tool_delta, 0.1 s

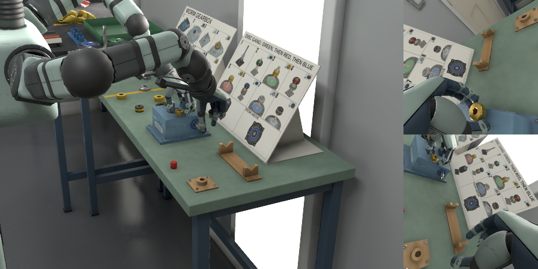R 21 524 1198, 0 100 -1, 52 0 86, 20, tips 13 16 105, 13 62 105, 5 37 62, -9 34 55. L -63 602 1482, -1 100 0, -95 0 30, 30, tips 13 -18 104, 20 -61 105, 5 -61 105, -9 -34 55. Base. Camera 695, 0 42 91, 100 -1 0

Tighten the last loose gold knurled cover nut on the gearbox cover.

R500500500500500500499t500500500i500500500m500500500r500500499 L500499500500500451501t499500500i500500500m500500500r500500500 B500500500
